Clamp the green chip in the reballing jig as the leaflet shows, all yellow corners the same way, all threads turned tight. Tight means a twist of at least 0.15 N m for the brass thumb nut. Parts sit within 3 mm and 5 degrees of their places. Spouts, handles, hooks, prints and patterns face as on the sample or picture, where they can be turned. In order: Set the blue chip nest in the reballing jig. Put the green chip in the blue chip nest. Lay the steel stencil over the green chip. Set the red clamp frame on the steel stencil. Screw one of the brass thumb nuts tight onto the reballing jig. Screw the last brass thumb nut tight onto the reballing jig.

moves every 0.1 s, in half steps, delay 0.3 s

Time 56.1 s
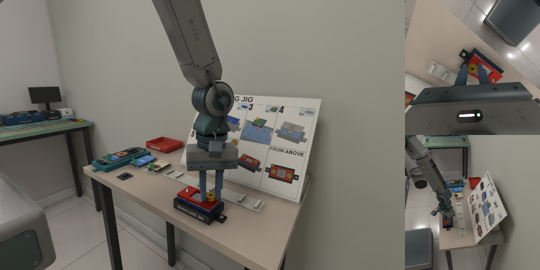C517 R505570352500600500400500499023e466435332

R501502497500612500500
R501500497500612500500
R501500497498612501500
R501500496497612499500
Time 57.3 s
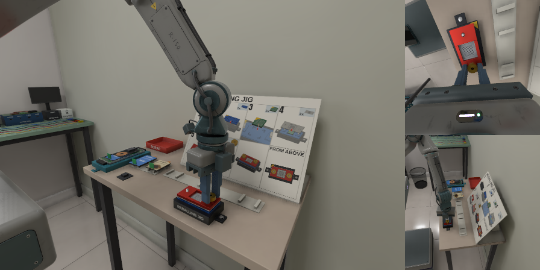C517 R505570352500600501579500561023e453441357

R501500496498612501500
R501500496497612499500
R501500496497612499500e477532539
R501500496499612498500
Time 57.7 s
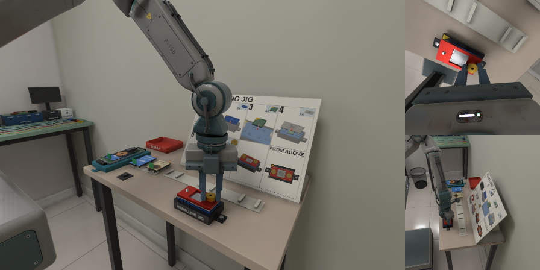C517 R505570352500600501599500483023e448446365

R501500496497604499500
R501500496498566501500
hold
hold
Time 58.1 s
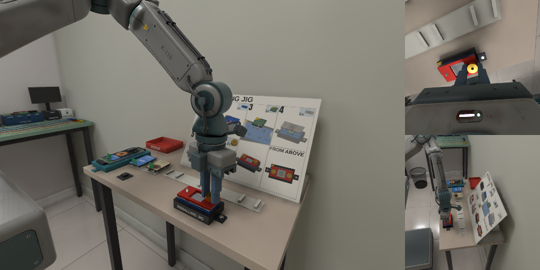C517 R504570352500600501555501416023e444452372

hold
R503500495497500499510
R503500495497500499509
R499500498500498500500
hold
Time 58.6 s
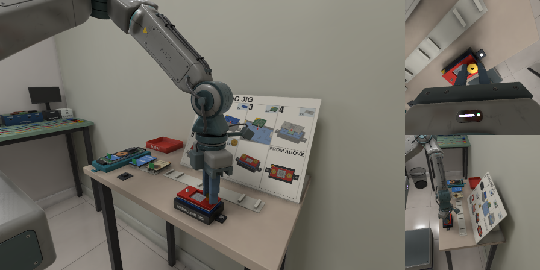C517 R504570352500600501537501407023e443454374

R500500500500474500500
R500500500498430501500e508486487
R500500500500398500500
R500500500501388502500
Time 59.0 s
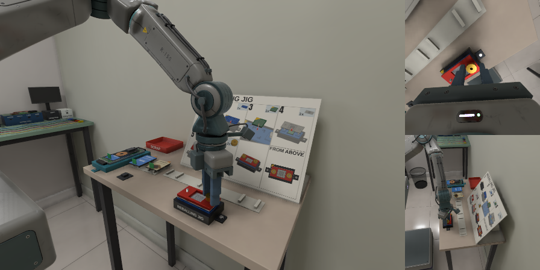C517 R505570352500600500538500407032e443454374

R499500498501388502500e518476469
R500500500500386500500
R498500501500386500500
R500498500500388500500
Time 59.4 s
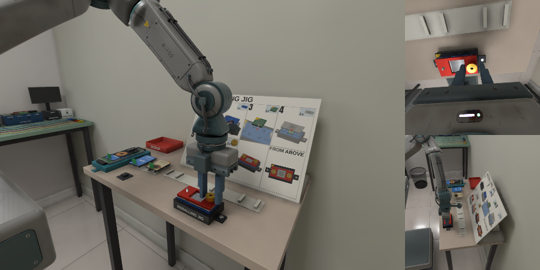C517 R505570352500600500586500449032e446449369

R500500500501388502500
R500500500501386502500
R500500500500386500500
R500500500500388500500
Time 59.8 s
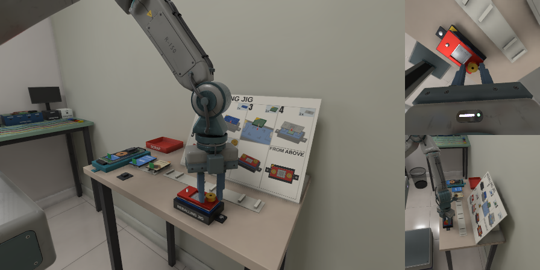C517 R505570352501600500596499529032e449444362

R500498500500388500500e519486467
R500500500501388502500
R500500500501388502500
R500500500500386500500
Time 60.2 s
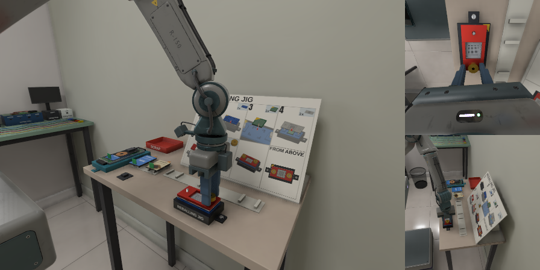C517 R505570352500600500542500591032e454439353

R500500500500386500500
R499500503500388500500
R501500502500388500500
R500500500500388500500
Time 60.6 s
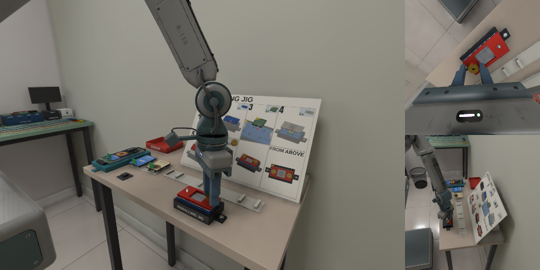C517 R505570352500600500460500592032e459437345

R500498500500388500500
R500498500501388502500
R500500500501388502500
R500500500500388500500
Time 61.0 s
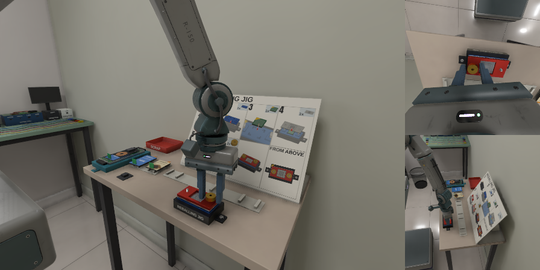C517 R505570352501600500405501532032e463435337

R500500500500388500500e514502470
R498500501500388500500
R500500500500388500500
R500500500502388499500
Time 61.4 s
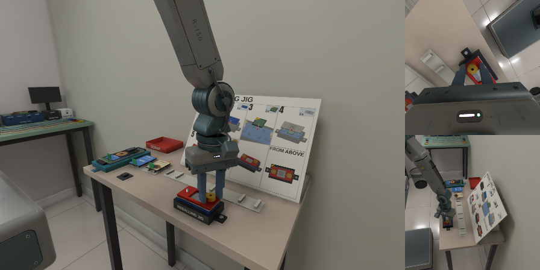C517 R505570352500600500413500451032e467435329

R500500500503388501500
R500500500500388500500
R500500500500412500500
R498500501500456500500
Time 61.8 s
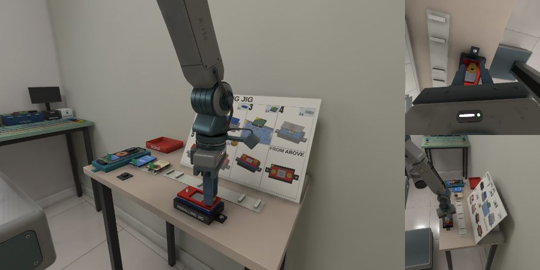C517 R505570352501600500478500402032e471436321

hold
hold
R500500500500502500484
hold
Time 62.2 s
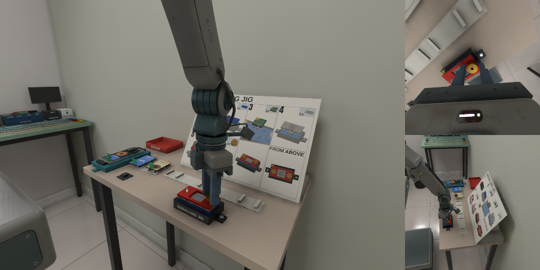C517 R505570352500600500538500408032e474437314

hold
hold
hold
R500500500500500500492
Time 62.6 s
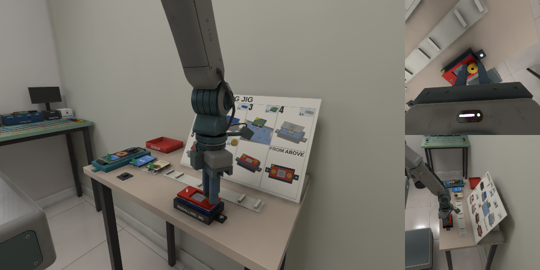C517 R505570352500600500538500408023e474437315

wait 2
R500500500500546500500
R500500500500594500500
R500500500500612500500e479490545
R500500500500612500500
R500500500500612500500
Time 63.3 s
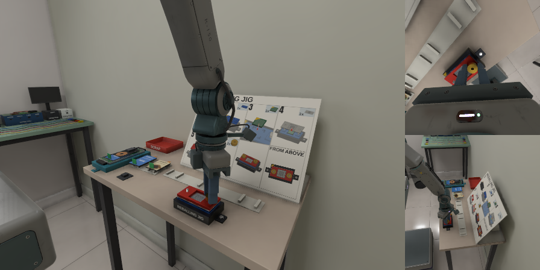C517 R505570352500600500516500401023e474437316

R500500500500614500500
R500500500500614500500
R500500500498612501500
R499500498498612501500
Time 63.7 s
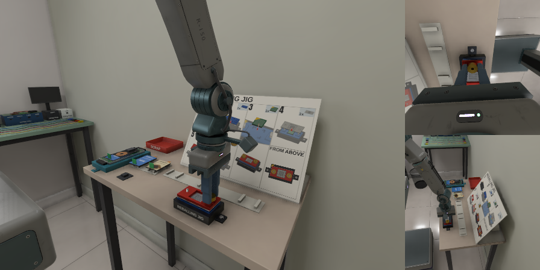C517 R505570352500600500437500422023e469435325

R499500498500612500500
R499500498500612500500
R499500498500612500500
R499500498498612501500
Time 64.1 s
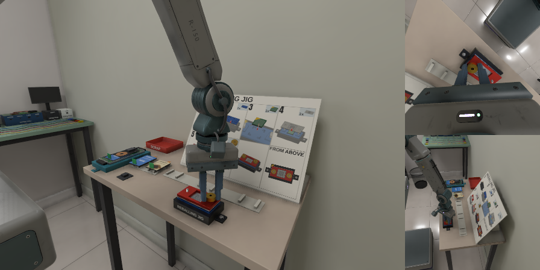C517 R505570352500600500400500495023e465435332

R499500498498612501500e477508547
R499500498500614500500
R499500498500614500500
R499500498498612501500
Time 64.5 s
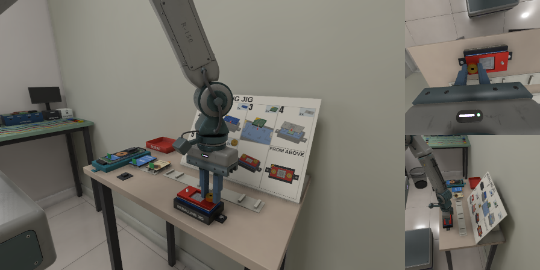C517 R505570352500600500429500570023e462436340

R499500498498612501500
R499500498497612499500
R499500498497612499500
R499500498500612500500
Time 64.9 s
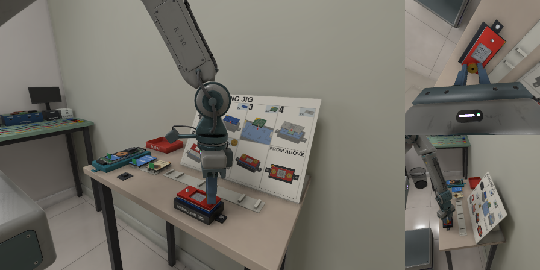C517 R505570352500600501505499600023e457438349

R499500498500612500500e475524546
R499500498498612501500
R499500498497614499500
R500500500497614499500
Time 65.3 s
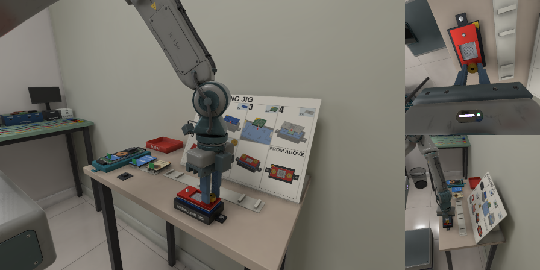C517 R505570352500600501578500563023e453441357

R500500500499612498500
R500500500499612498500
R500500500499612498500
R500500500499614498500
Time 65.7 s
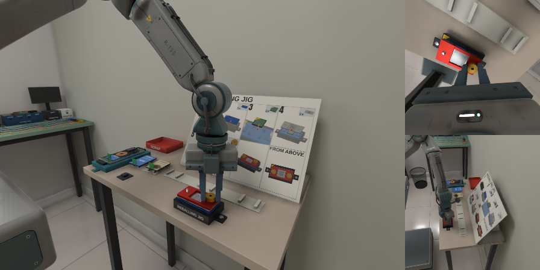C517 R505570352500600500599500485023e447447366

R500500500499606498500
R500500500499566498500
R500500500500524500500
hold
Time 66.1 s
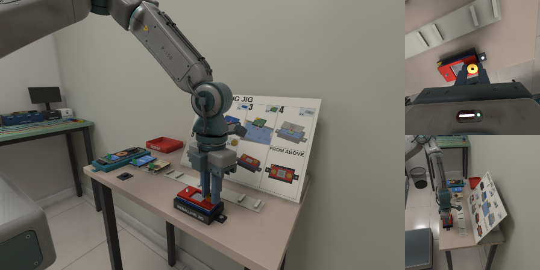C517 R505570352500600500555500416023e444452373

hold
R500500500500500500510
R500500500500500500509
R499500498500492500500e497504505
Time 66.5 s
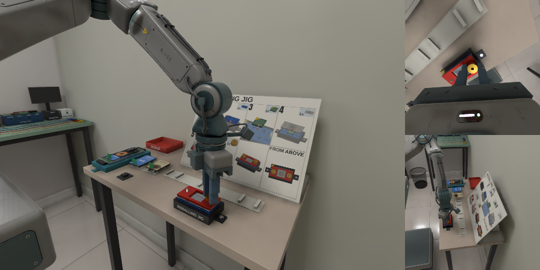C517 R505570352500600500538500407023e442454375

R499500498498452501500e503494495
R500500500498412501500
R500500500500392500500
R500500500501388502500
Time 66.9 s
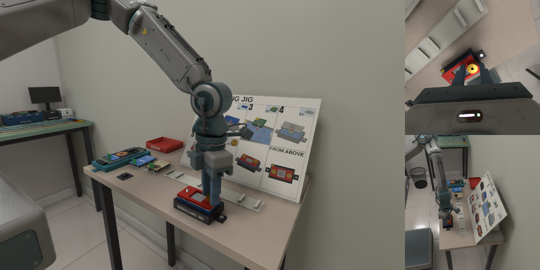C517 R505570352500600500543500410032e442454375

R500500500501386502500e519476469
R502500499501386502500
R499500498500386500500
R500498500500386500500
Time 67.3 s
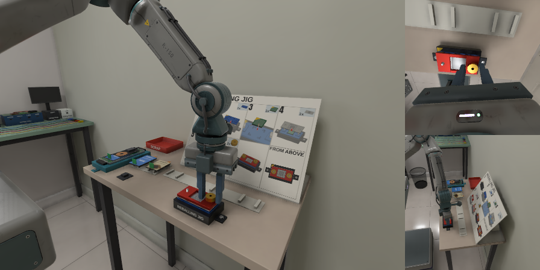C517 R505570352500600500595500467032e445449369

R500500500500388500500
R500500500501388502500
R500500500501388502500
R500498500500388500500e518484465
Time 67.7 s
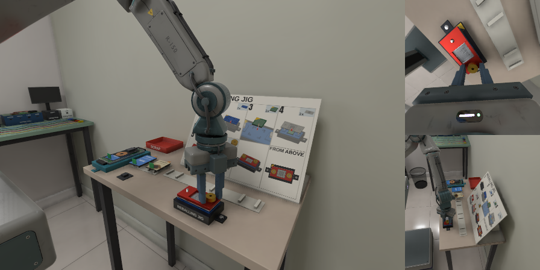C517 R505570352501600500587500549032e450444362

R500498500500386500500
R498500501501386502500
R500500500501388502500
R500500500500388500500
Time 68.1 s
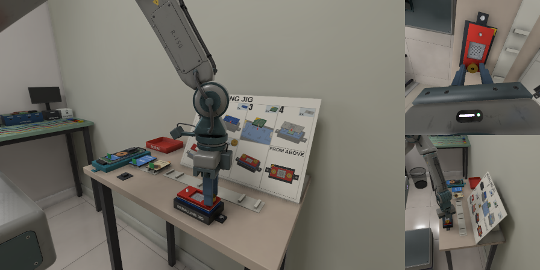C517 R505570352501600500522500597032e454439353

R500500500500388500500
R500500500500388500500
R500500500500388500500
R500500500500388500500
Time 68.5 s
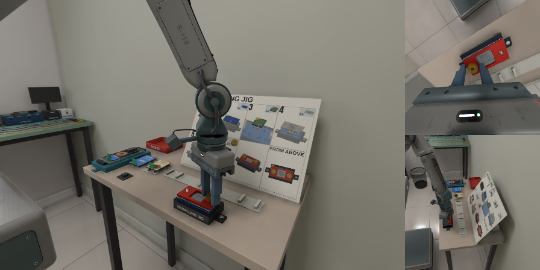C517 R505570352500600500442500582032e459437345

R500500500500388500500e517498467
R500498500501388502500
R500498500501386502500
R499500498500388500500
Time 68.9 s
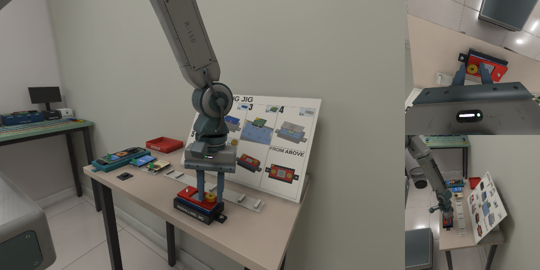C517 R505570352501600500401501512032e463435336

R500500500500388500500
R500500500500388500500
R500500500502388499500
R500500500500388500500e516504465
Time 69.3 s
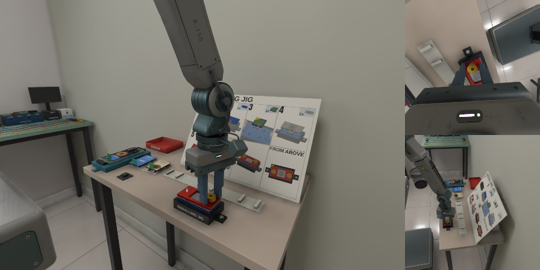C517 R505570352500600500425500434032e467435329

R500500500500388500500
R500500500501396502500
R499500498501434502500
R500500500500476500500
